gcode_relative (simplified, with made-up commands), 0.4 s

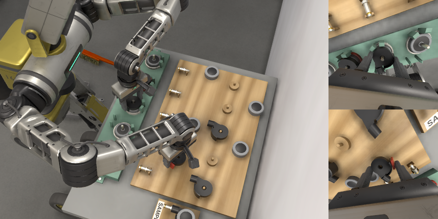R 476 -119 52, -6 3 -100, -49 -87 0, 64. L 274 27 57, 0 0 -100, -50 -86 0, 56. Base. Camera 610 -626 1174, -17 50 -85, 95 32 0

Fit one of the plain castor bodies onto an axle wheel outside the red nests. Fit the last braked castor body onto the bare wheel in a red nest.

T1 G91 G1 X-52.0 Y-15.8 Z49.9 A-0.6 B-0.7 C0.0 S47.7
T2 G91 G1 X0.0 Y0.0 Z0.0 A0.0 B0.0 C0.0 S42.6
